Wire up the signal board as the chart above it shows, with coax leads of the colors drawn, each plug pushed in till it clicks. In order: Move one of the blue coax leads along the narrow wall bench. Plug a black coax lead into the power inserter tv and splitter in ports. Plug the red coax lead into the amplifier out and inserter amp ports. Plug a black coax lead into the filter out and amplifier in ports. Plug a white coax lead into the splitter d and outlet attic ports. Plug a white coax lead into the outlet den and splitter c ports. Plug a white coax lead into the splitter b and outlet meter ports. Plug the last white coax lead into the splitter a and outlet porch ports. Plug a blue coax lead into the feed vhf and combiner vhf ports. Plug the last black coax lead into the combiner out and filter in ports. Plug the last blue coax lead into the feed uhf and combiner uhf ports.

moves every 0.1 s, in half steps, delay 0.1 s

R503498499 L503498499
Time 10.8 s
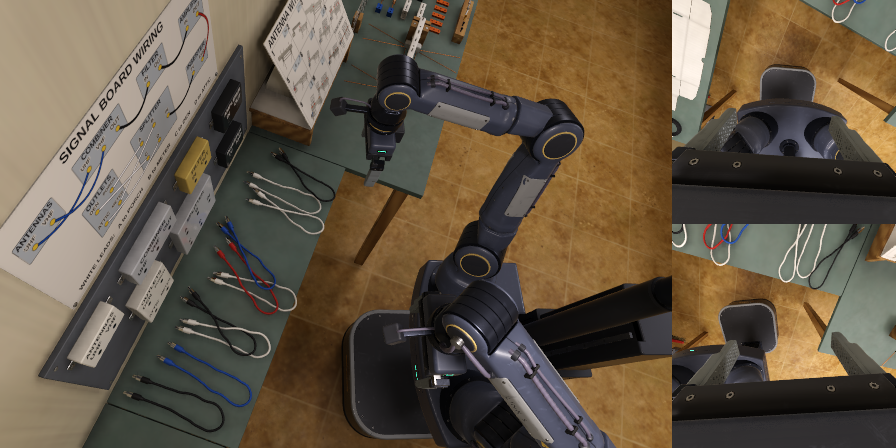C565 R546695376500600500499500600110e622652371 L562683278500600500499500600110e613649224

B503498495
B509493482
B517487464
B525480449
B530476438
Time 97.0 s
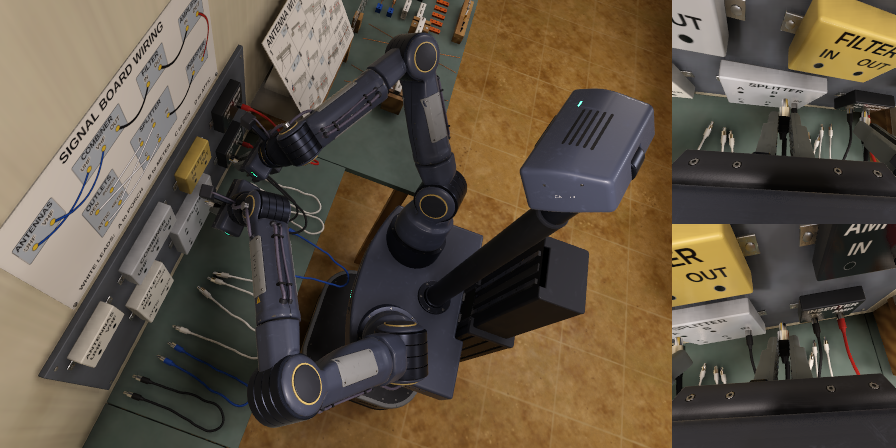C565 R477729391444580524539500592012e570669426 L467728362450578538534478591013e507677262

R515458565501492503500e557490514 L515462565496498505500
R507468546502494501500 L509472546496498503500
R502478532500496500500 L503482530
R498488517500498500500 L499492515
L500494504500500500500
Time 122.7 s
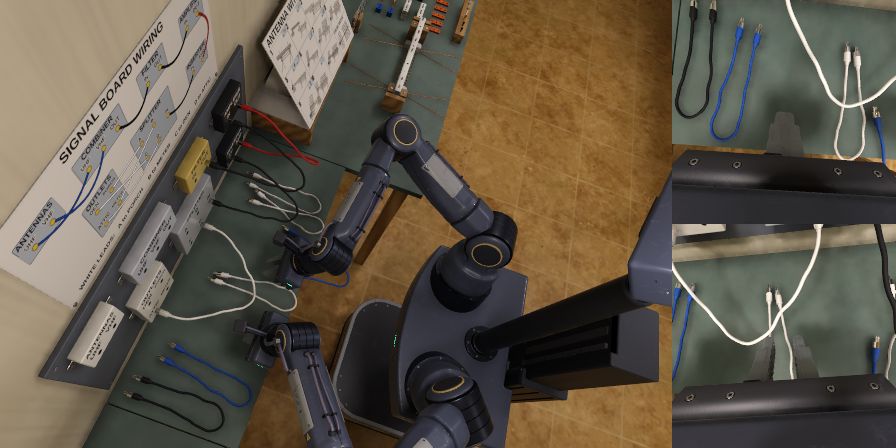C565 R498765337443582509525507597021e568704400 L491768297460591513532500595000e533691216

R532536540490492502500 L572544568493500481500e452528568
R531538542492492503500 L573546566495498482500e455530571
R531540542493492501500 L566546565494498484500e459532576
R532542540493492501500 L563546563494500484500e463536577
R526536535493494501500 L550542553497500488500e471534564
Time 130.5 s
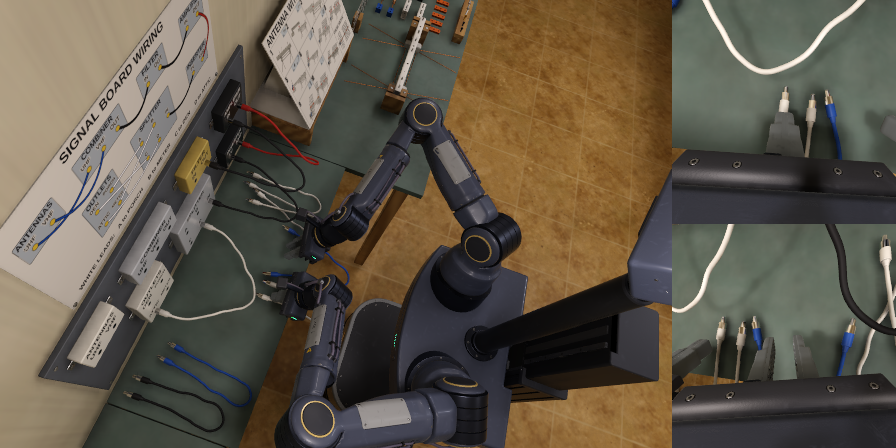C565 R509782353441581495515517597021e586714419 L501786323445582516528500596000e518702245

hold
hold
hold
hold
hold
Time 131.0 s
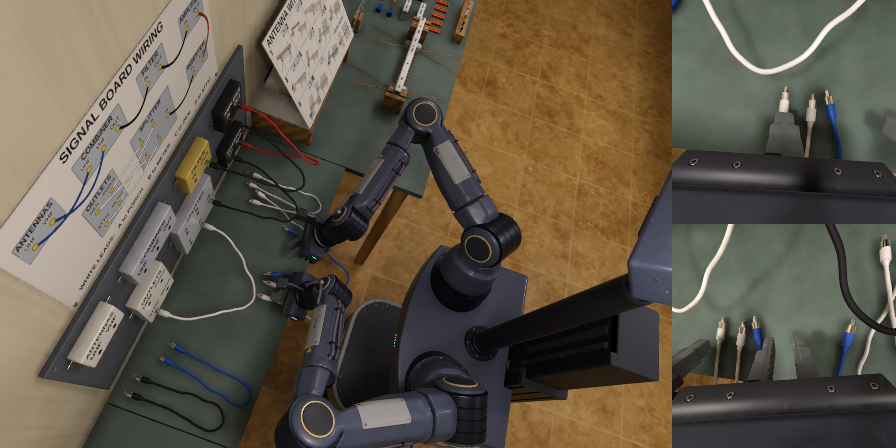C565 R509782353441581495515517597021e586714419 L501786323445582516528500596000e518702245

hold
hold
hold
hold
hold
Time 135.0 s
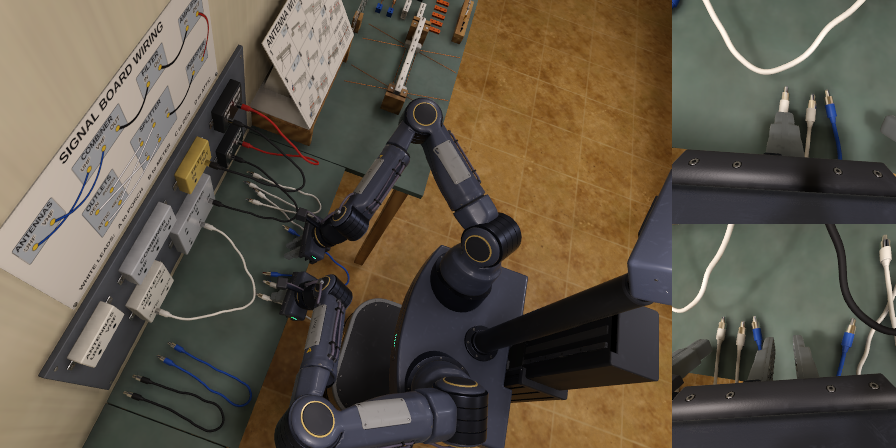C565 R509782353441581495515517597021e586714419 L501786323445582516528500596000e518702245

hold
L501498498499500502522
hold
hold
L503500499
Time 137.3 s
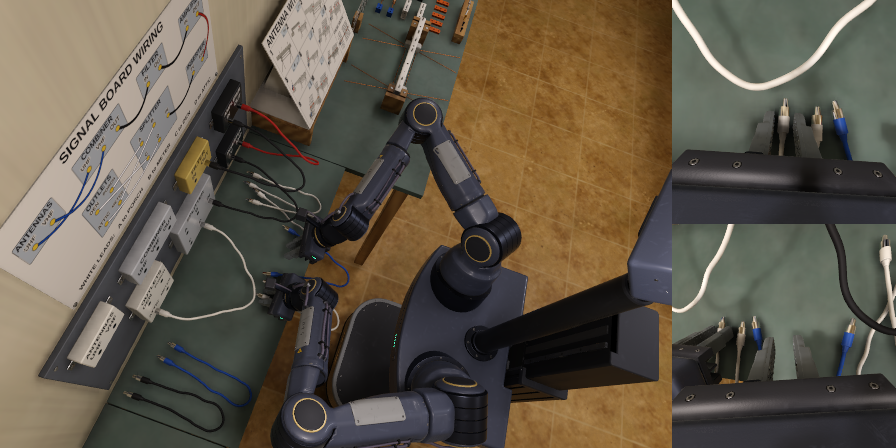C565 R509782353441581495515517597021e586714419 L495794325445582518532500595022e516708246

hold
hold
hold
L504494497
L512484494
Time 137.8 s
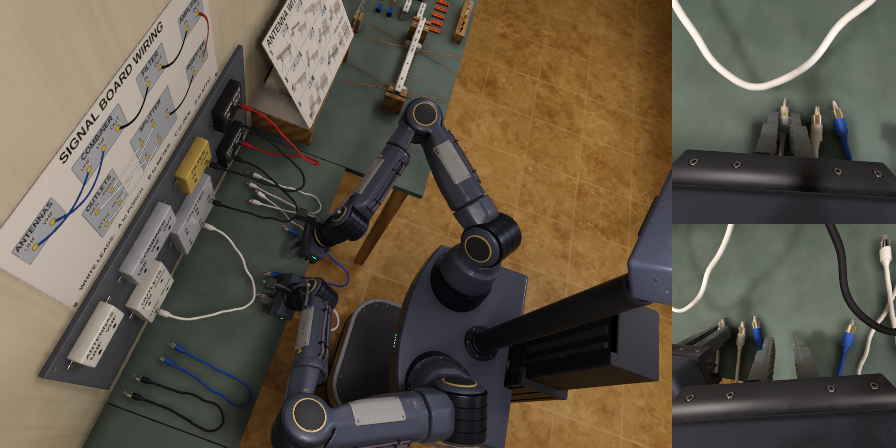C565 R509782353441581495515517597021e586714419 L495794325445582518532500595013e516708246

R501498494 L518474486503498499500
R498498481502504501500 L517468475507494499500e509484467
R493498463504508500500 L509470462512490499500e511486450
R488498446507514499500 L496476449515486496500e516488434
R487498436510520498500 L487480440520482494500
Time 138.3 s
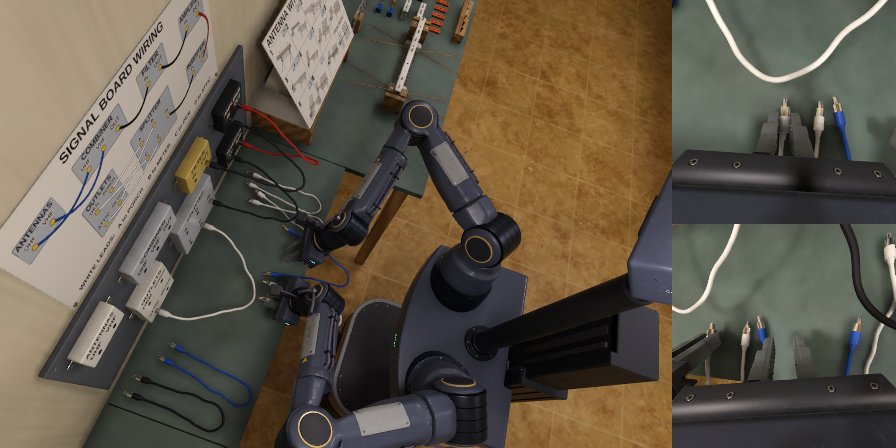C565 R508781348441581499519515597021e577715413 L498787319445581520527494596013e519703236

R490498438513526495500e414504416 L484482437524478496500
R491498445516530494500 L484482437524478496500
R491504458513526495500 L485484444521482497500
R492508471511520496500 L487486454517484497500
R494512484508514497500 L492488470512490497500
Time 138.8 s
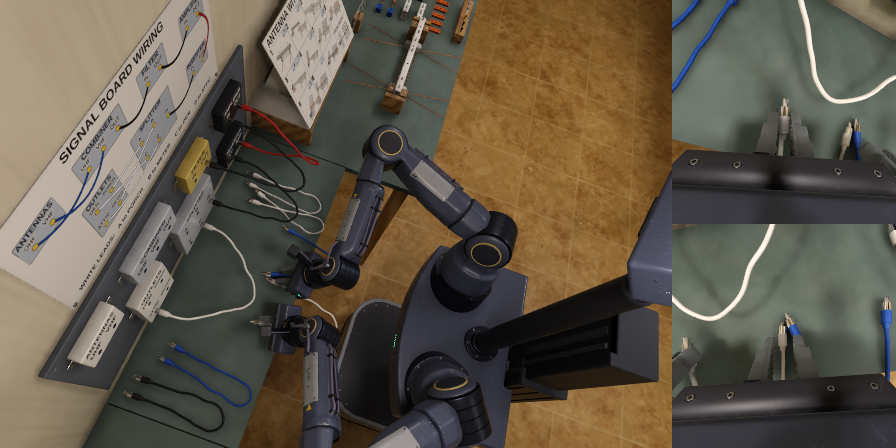C565 R505782334446582519539504592021e561715395 L493783304444579526510475596013e526702219

R494512490505508498500 L495494482507494499500
L499496493
L503498499
R504498500499500502500
R503498499
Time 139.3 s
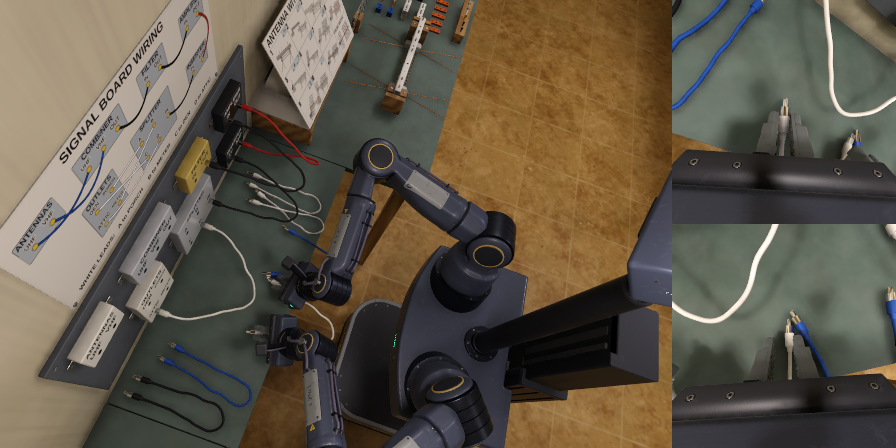C565 R503784332449582527546500589021e557716388 L492782299444578528504469595013e529701213

hold
hold
hold
L502498501
L501498503
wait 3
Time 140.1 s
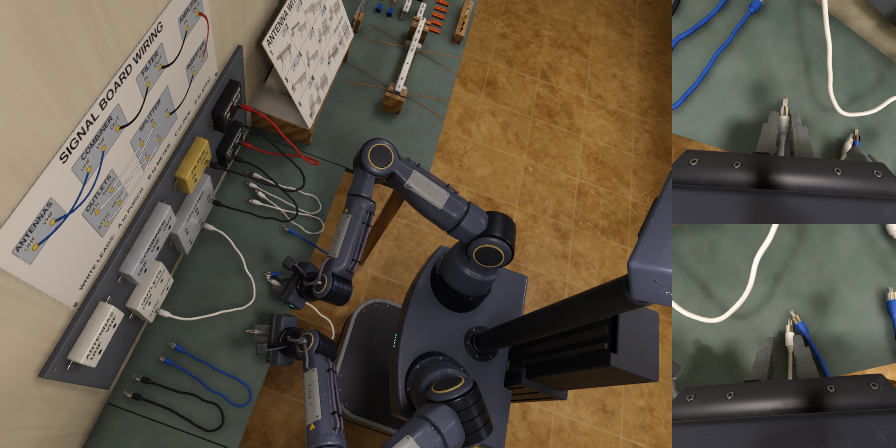C565 R503784332449582526546500589021e557716388 L492782300444578528505469595013e529701213

R503510504500504500500
R504522506500506500500
R504534506500506500500
R501538507500506500500e494534499
R491532505e495528497
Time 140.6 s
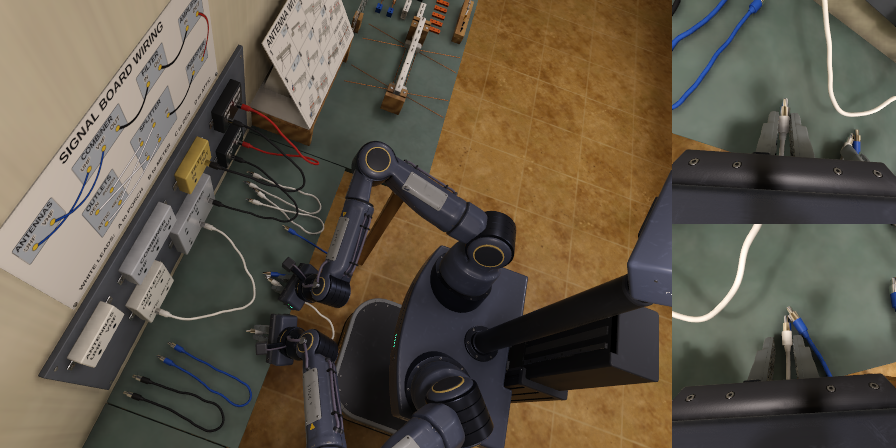C565 R504790333450582528549500587021e556718388 L492782300444578528504469595013e529701213

R483520503
R483510503
R488502506
R496498505
hold
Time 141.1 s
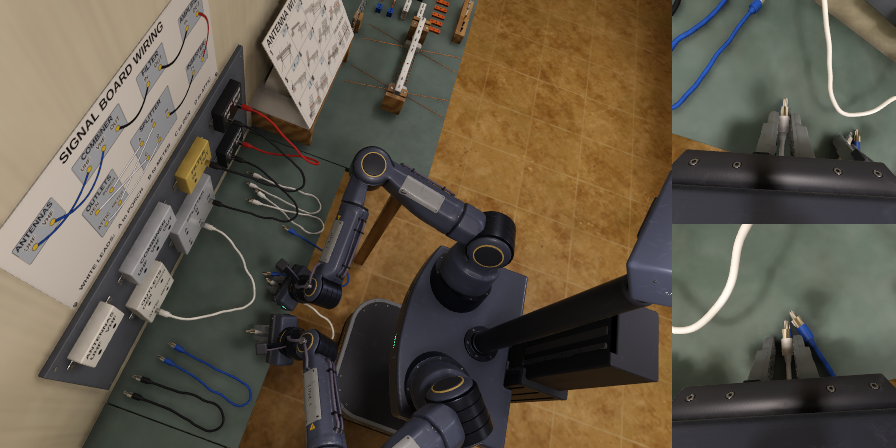C565 R500794334450582529550500586021e555722387 L492782300444578528505469595013e529701213

hold
hold
hold
hold
R502500501500500500479
hold
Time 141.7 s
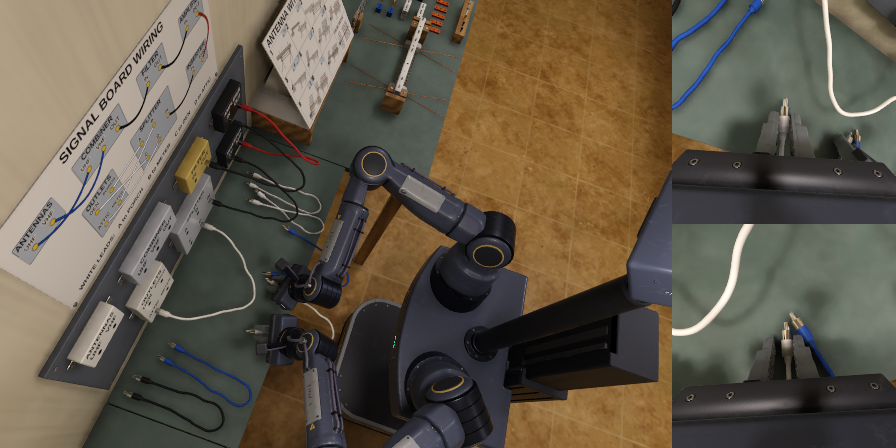C565 R500794334450582529550500586021e555722387 L492782300444578528504469595013e529701213

hold
hold
hold
hold
R502492501 L503496499
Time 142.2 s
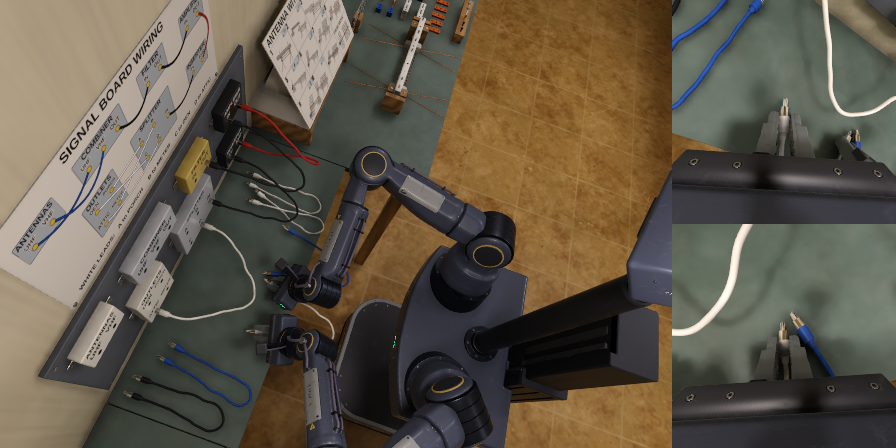C565 R500794334450582529550500586012e555722387 L492782300444578528504469595013e529701213

R502480501 L503490499
R502468501 L502482501
R502458501 L502474501
R497450501e505476503 L496460503498500499500
R489440504e508472506 L489442504497502501500
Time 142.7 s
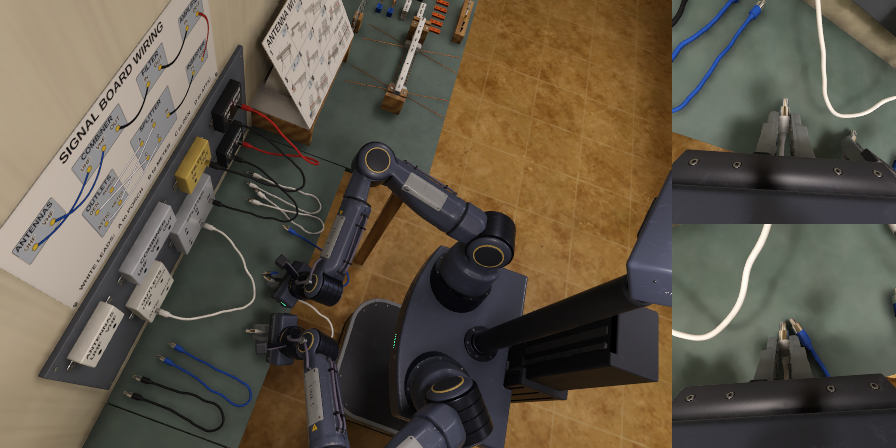C565 R499787334450582529550500586012e556718387 L492778299444578528504469595013e530699213

R478432509500498500500e510468507 L475428506495504502500
R463430513499494502500e509470504 L456424508492508503500
R445434518501492503500e507478503 L438426510490510502500
R431446522501490503500 L422434509488512503500
R426460524501490503500 L413446509484514506500e482506523
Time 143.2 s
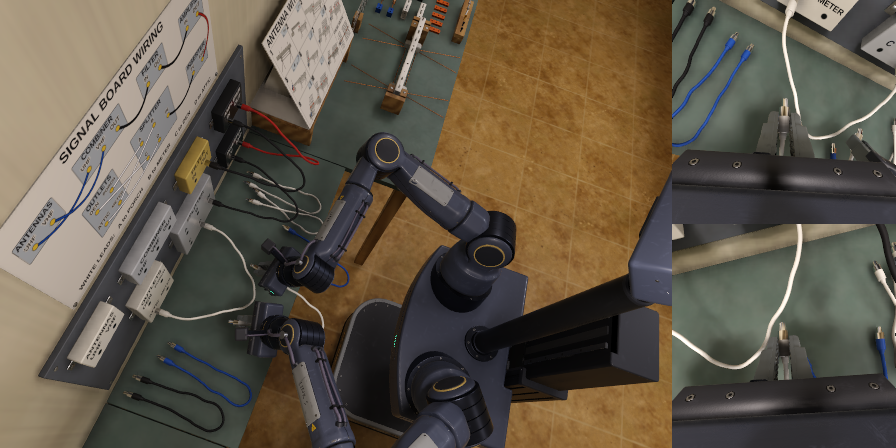C565 R487769338448581526546500589012e558710388 L478758301445579525512477597013e535686217

R423472525501488503500 L410456508481516507500e472520526
R424484523501486503500 L408464507480518508500e469524532
R425490526502486505500 L407470504480520510500e469526536
R431494524502488505500 L416478504482516509500e469528536
R441498521501490503500 L430486506486512506500
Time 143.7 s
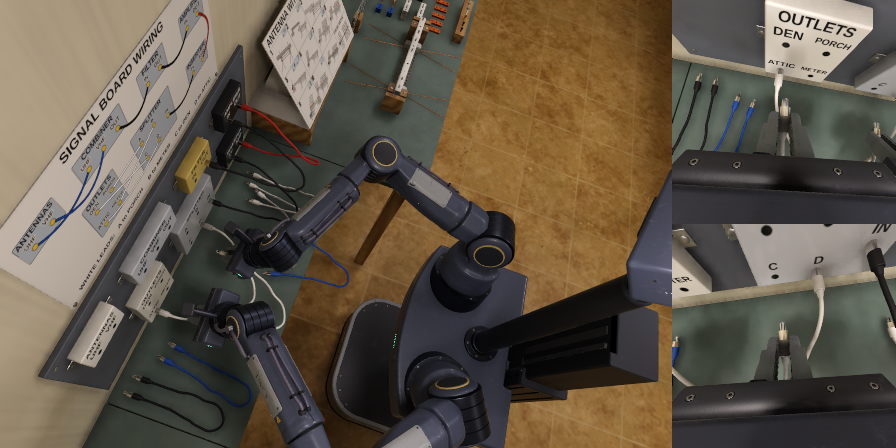C565 R469765344444580522536500593012e557712387 L455750303443580521527494596013e530691223

R455502514501494503500 L447494508491508505500
R469504509 L466500506496504505500
R481504507499498502500 L482502505498502504500
L495498502
hold
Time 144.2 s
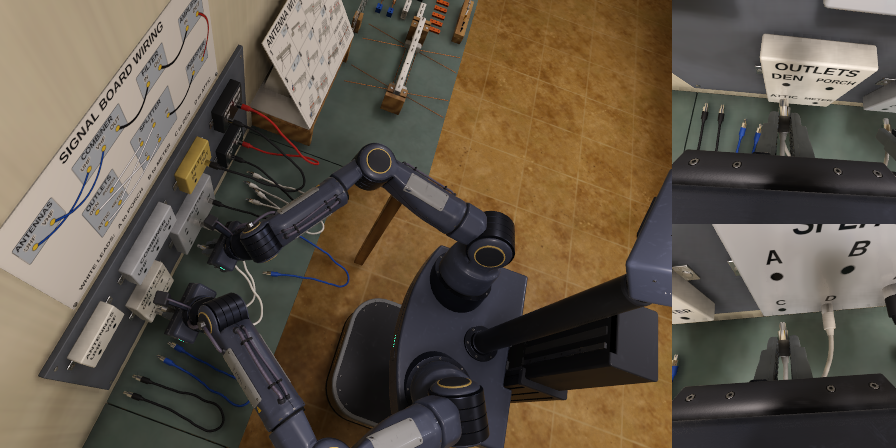C565 R459766347442579519532500595012e555715383 L444750304442579520532500595013e525695229

hold
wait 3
R502498501 L502498501
R499498502 L497498501
R494498504 L494498504498502499500
R491498505 L491498505
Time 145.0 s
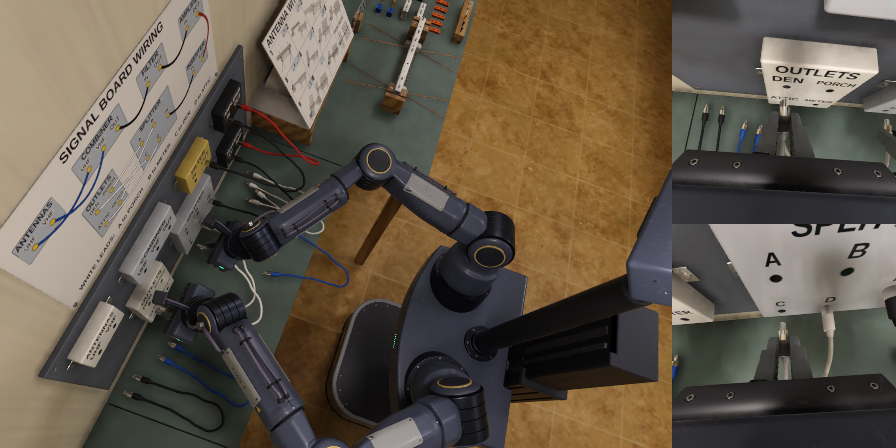C565 R458766347442579519532500595012e554715383 L443749304442579520532500595013e524696230

R491498505 L491498505
R492498503 L491498505
R492498503 L491496505
R491498505 L491498505
R490498506 L492498503
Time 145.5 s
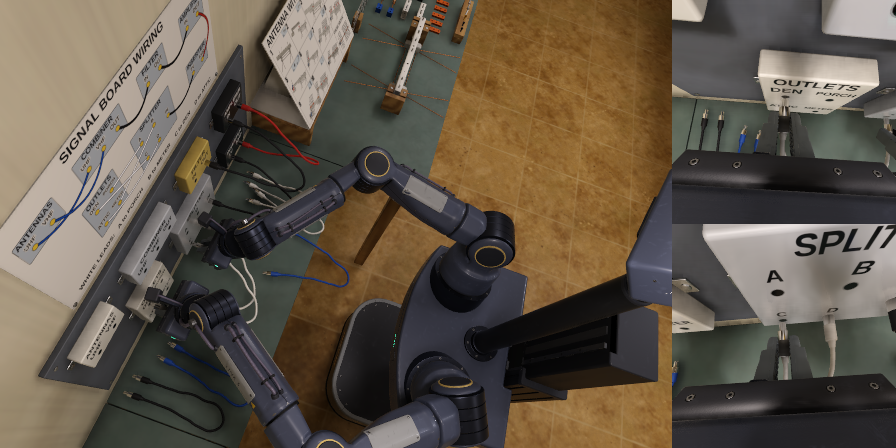C565 R455766348442579519532500595012e554716382 L441749305443579520533500595013e523697232

R491498505 L493498505
R491498505 L491498505
R488498506 L488498506
R487498505 L486498506
R484498506 L486498506
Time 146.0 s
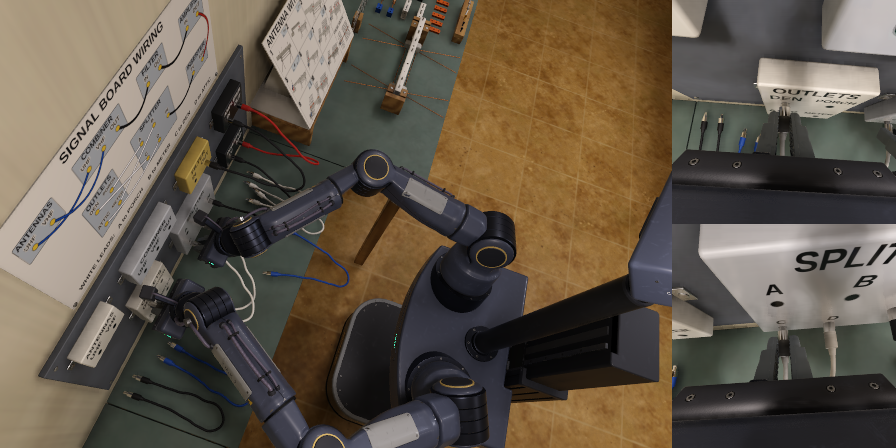C565 R453766349443580519532500595012e553716379 L439749306443580519532501595013e522698235

R483498507 L483498507
R481498507 L483498507
R488498506501500503500
R492498503501500503500 L494498504502500501500
R497498501499500502500e502508505 L499498502
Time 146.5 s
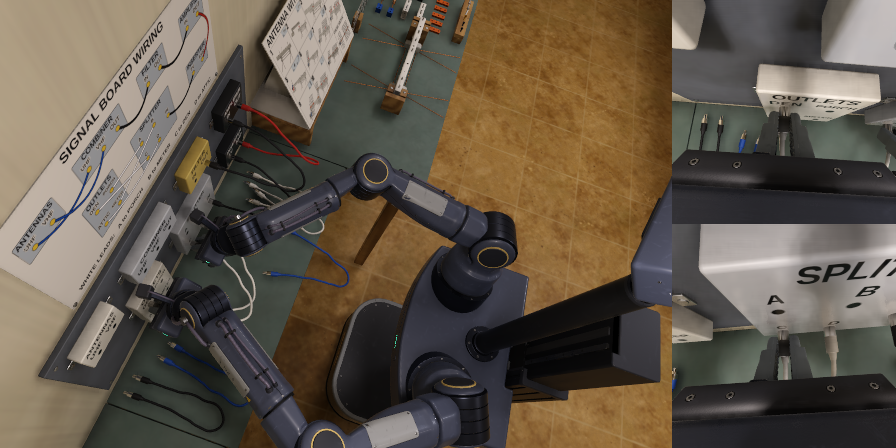C565 R452766349444581519533500595012e552717378 L438749306444580519532501595013e521699236

R502496501 L503498499500500500500
R504496500500498500500 L506498501499500497500
Le498508499
R504496500500500500500 L504498500
hold
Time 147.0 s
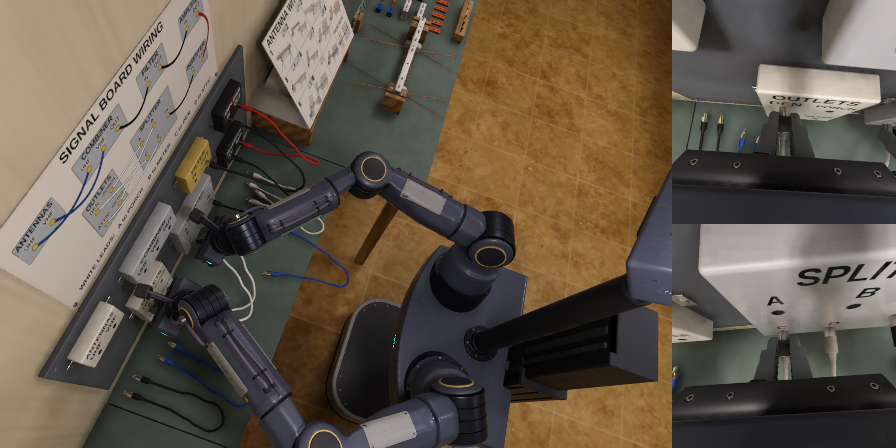C565 R452766349445581519532500595012e552717379 L438749307445581519532500595013e521699236

hold
hold
R504496500500500500512 L504498500500500500512
hold
hold
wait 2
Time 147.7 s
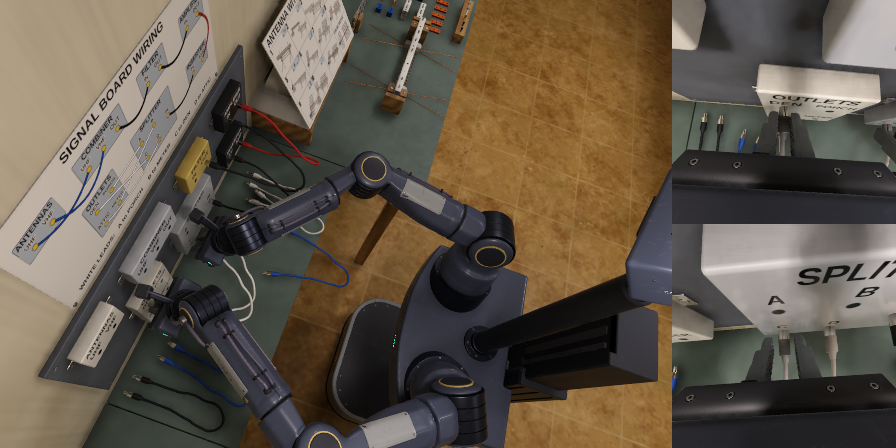C565 R453765349445581519532500595024e552717379 L438749306444581519532500595025e521699235

R502500501
R503498499 L504496500
R511486496 L512484497
R520474496 L520474494
R530472497 L529470494500502500500
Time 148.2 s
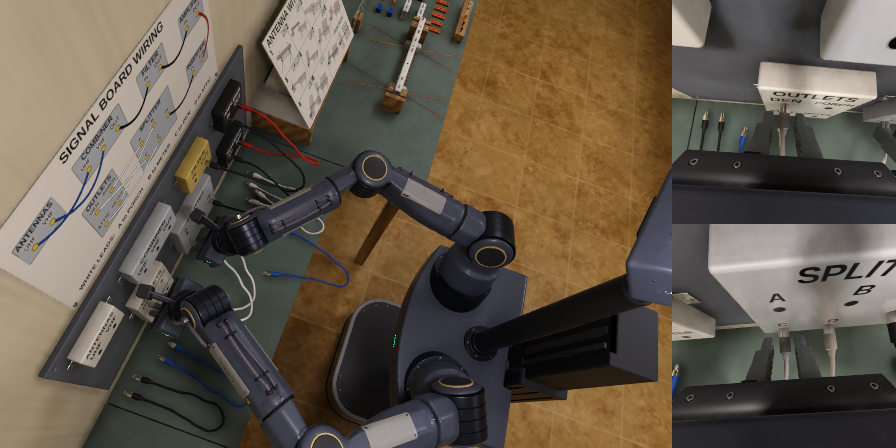C565 R454764348445581519532500595024e552716379 L439747306445581519532500595025e522698234

R541474498499500497500 L538472499501502498500
R559482502 L556478503503502499500
R576490508497500496500e531484551 L573484509504502497500e520476472
R595496515498502495500e539486561 L588488516504502497500e523474476
R604502519496502494500e547484565 L598494523505502498500e525470481
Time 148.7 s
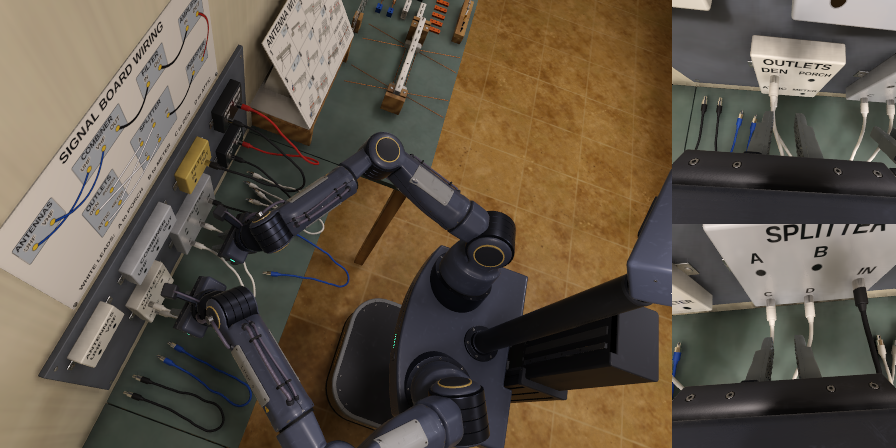C565 R468759349447583518532500595024e558710388 L453742307446581521534498594025e527691229

R610508526497502492500e553482565 L600498528505502498500e523470489
R608510530e556484563 L597502533504502497500e517476497
R607514536499500493500e563488563 L594506539504502497500
R605518540497500492500e566490561 L594510545506502496500
R601520544497502492500e570492558 L591514555506502496500
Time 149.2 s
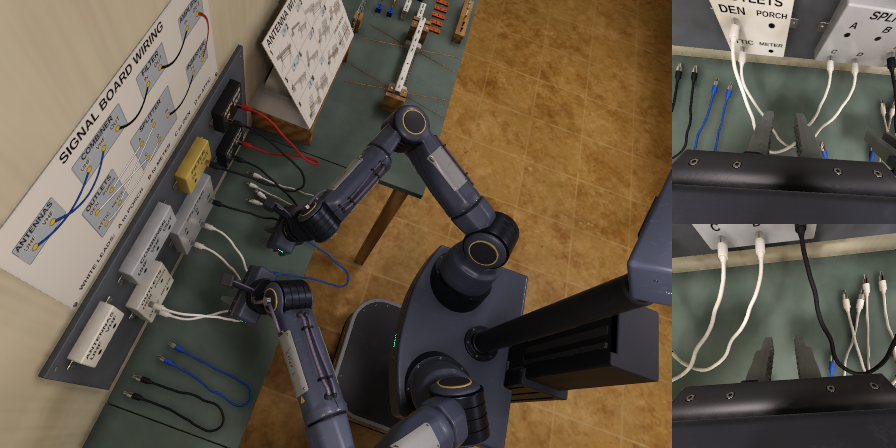C565 R499762358452586517533500594024e576705409 L481743316448581526535493593025e533682227

R597522547496502494500e574494553 L587518564504502497500
R589526550496502494500e574498549 L581520572504502497500
R581530552499502493500e572500544 L574524578505502498500
R571532552499500493500e570504538 L567526583505502498500
R563532555498500495500e570508534 L561528589504502497500
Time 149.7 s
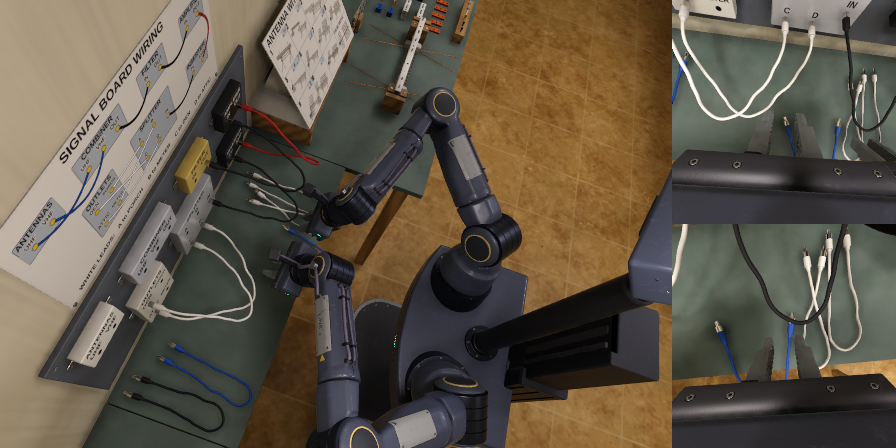C565 R521770371457589516534500594024e596704421 L501749336450581531537488592025e529683242

R550532553498502495500e563512530 L550528591504502497500
R542536556498502495500 L543530594504502497500
R531540555498500495500 L535532593505502498500
R522540555498500495500 L530530590
R511538552 L524526578503502499500e497534576
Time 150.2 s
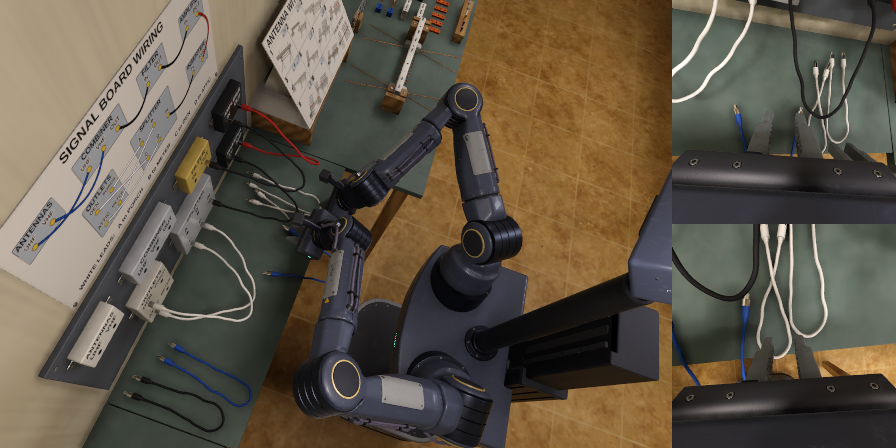C565 R531779385460591515535500594024e609707427 L511757359452581533537485591025e525688262

R502534543 L520520561503502499500e497532556
R497526530501500498500 L514514536503502499500
R497518516 L514508518
R499508506
L504498500
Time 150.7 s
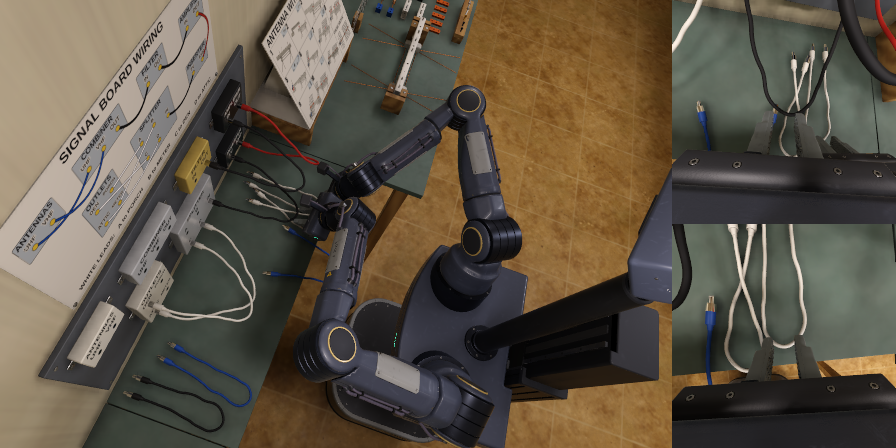C565 R531787394462591514535500594024e614711429 L515761371453581535538483591025e525694277

R501498498
L501498498
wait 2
L500498496
R500498496 L501498494
hold
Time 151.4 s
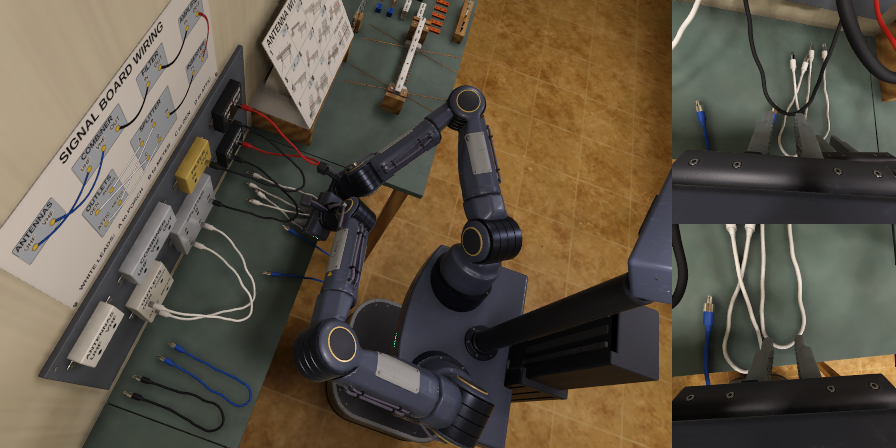C565 R531787394462591514535500594024e614711429 L515761371453581535538483591025e525694277

hold
hold
R501498498500500500476
hold
hold
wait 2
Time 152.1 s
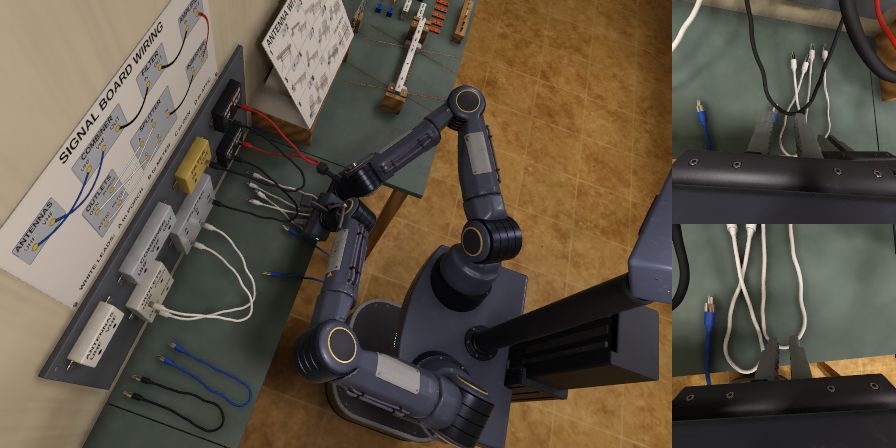C565 R530787394462591514535500594000e614712429 L515761371453581535538483591025e525694276

hold
R498502499
R495510502e493516501
R492518503e490522502
R491526505e491528505
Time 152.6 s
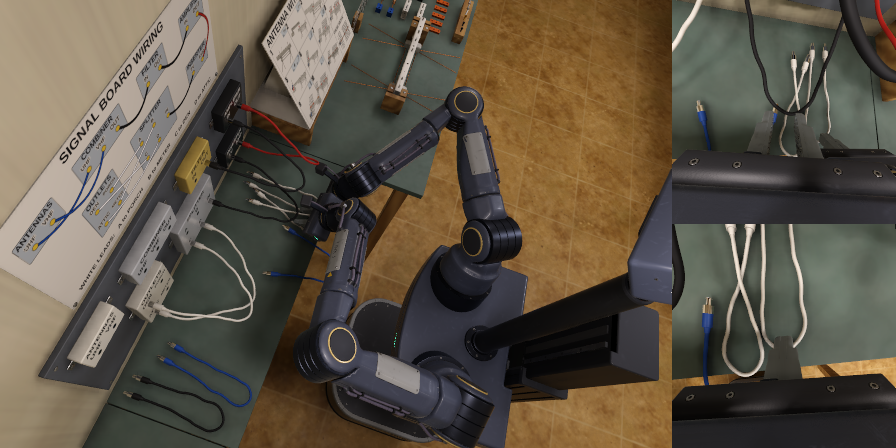C565 R529789395462591514535500594000e613714429 L515761371453581535538483591025e525694276

R494526504e490524502
R498524499
R504512495499500497500
R513504495496500494500
R527500495494502488500
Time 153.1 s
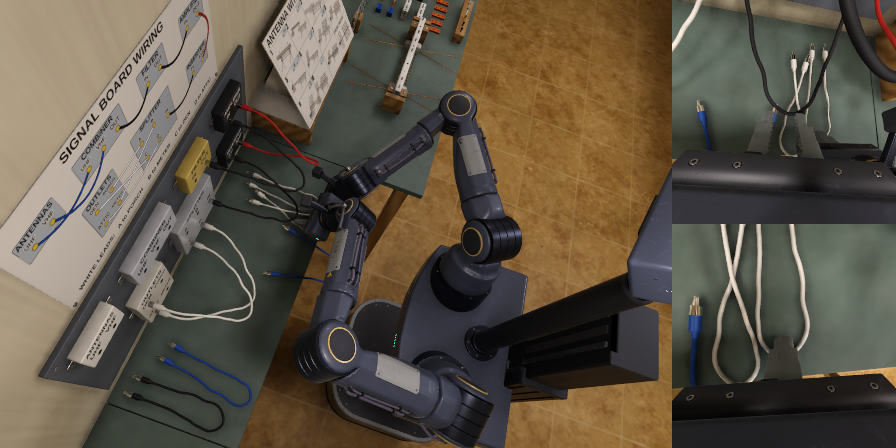C565 R529794395463592514535500594000e612718430 L515761371453581535538483591025e525694276

R536500495493502481500
R539500492493500479500
R537500493493500481500
R537500493494500484500
R539500492494500484500e510500503
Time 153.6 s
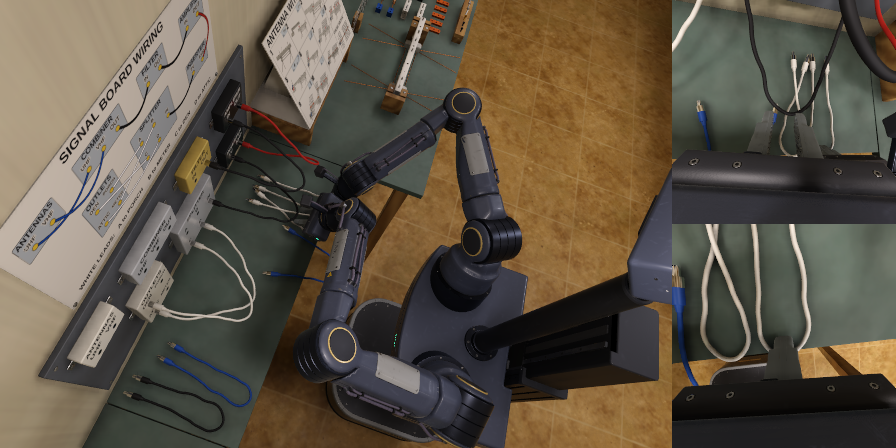C565 R539795394479598508536500593000e614714430 L515761371453581535538483591025e525694276

R544504492494500484500
R548508492494500484500
R550512493494500486500
R549516490495500487500
R549518490495500487500e515512505
